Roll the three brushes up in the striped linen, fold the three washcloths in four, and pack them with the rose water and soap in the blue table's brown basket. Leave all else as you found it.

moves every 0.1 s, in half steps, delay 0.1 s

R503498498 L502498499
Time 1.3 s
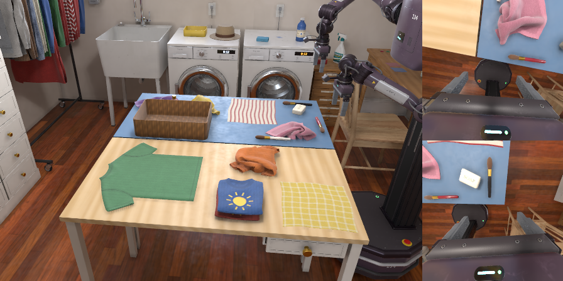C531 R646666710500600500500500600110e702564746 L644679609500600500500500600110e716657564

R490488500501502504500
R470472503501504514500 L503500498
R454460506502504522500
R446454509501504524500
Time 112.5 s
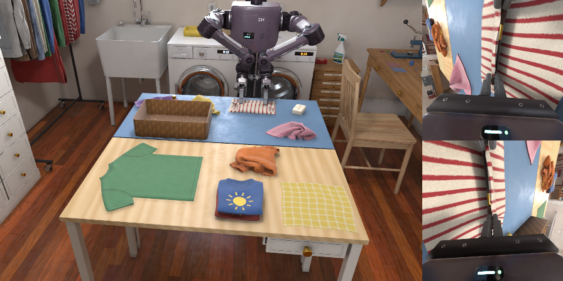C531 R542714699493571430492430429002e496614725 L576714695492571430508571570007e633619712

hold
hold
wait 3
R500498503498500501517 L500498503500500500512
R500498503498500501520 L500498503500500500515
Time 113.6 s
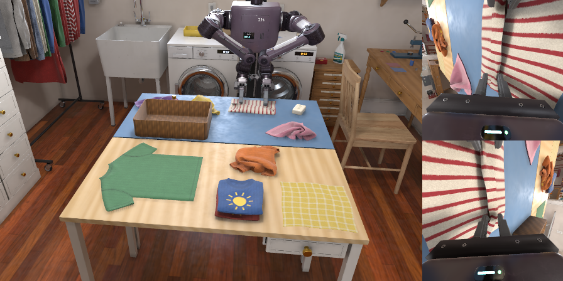C531 R542713700492571430493429430022e496614725 L576713695493571430508571570022e634619712

R501488514503500500500 L501488517504498499500
R503488513504500499500 L501488514504498499500e508508501
R500488513504500499500 L500490513504500499503
R501490512504500499503 L500490513504500499500
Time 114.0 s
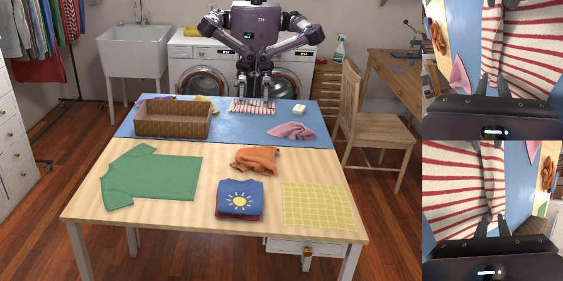C531 R542711702493573432493431428022e495613725 L576711698493573432507569572022e634620712

R502494509
hold
hold
hold
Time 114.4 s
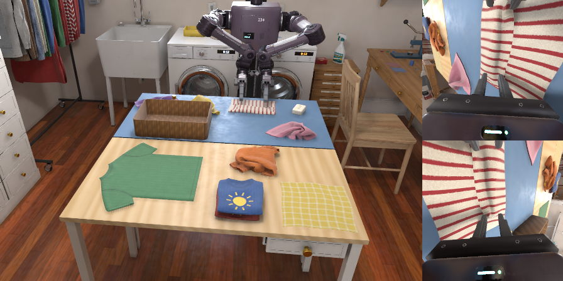C531 R543710703493574433492433426025e495612726 L576710699493574433508567574025e635619712

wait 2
R505494504508496494508 L496494505508504507508
R511488504513492487518 L492488506516510511518
R512484503516490485500 L488482504520512512500
R512484503519490483530e429468532 L488482504521512514530
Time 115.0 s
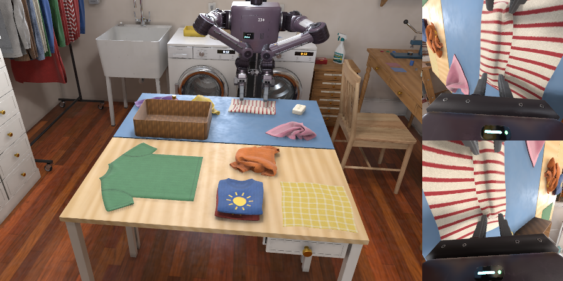C531 R544709703498577437491437423025e488609728 L576709699488577438508563577025e642617714

R511484501522490483500e431474535 L487482503524510514500
R510484500525490483534e440484534 L487484503529510511520
R508490497527492486500e457492526 L490490500531508507500
R504494492530496490516 L492494493532504503511
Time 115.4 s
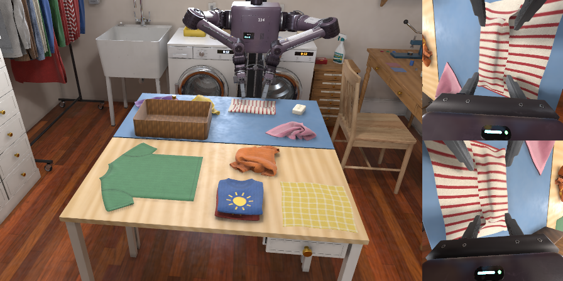C531 R546706703512586451490452413062e474604735 L573706700477586455509548587067e656612720

R502498486532498493500 L496500488533502500500
R500498480532498496509 L497500482532502498508
R497500477530498497500 L497500477530500497500
R496500475529500498506 L498498474528498496507e472494486
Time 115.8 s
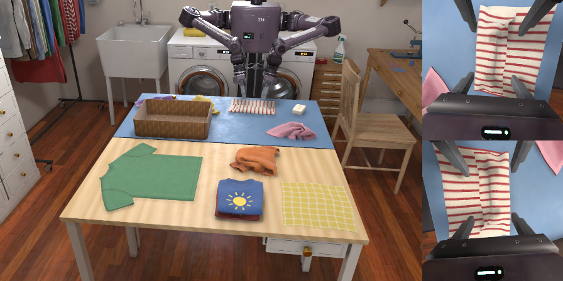C531 R547705700519594472490474404087e470604737 L572705697475594477511526596086e657611720

R496498475526502500500 L499498476525498496500e469494486
R496498478523502500500 L501498479522498496500e473496488
R499498488 L500498487513500497500
R499498498503500500500
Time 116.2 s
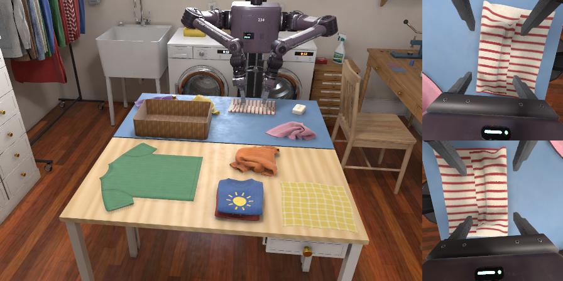C531 R546705694520598492490494401093e474604735 L571705691478597496511507599093e651610718

R500498503
hold
R501500502500500500500 L501500502
R499508496503500500500 L501508494503500500500
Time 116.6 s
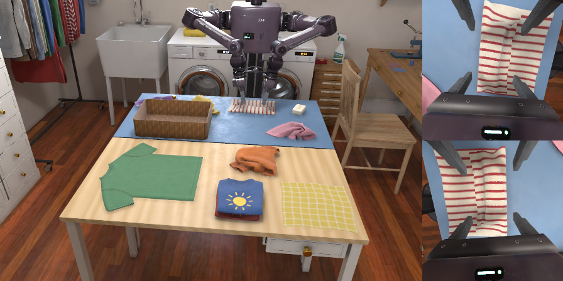C531 R546705694520598493490495401093e475604735 L571705690479598498511505599093e651610718

R498516491506500498500 L500516487506498501500
R498526491506500498500 L499526486506498501500
R498534491506502501500 L499534488504500499500
R499540496 L499540496
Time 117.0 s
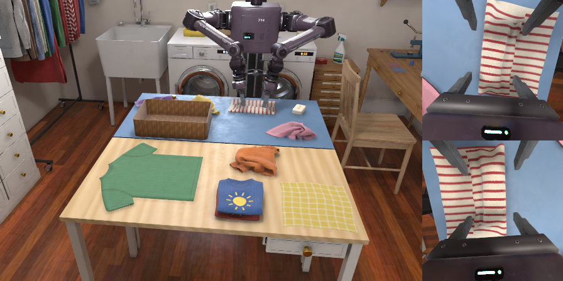C531 R546708692521598496490498401093e476607733 L571708688478598501510502599093e649612717

R500540500500500500500e513520490 L500540500
R500534503e509518493 L500532503500500500500
R498524501e506512495 L501524502
L501514502
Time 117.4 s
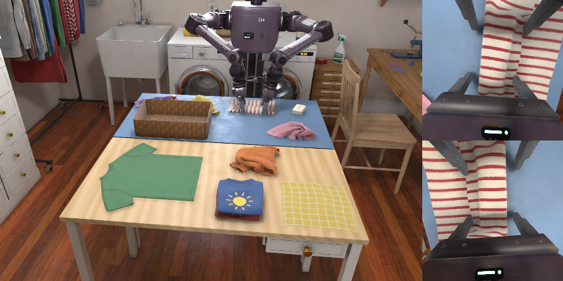C531 R545717691520598498489500401093e479611731 L571717687479598502510500599093e646616715

R500502500
R501498502
hold
R500498503500500500497 L500498503500500500497
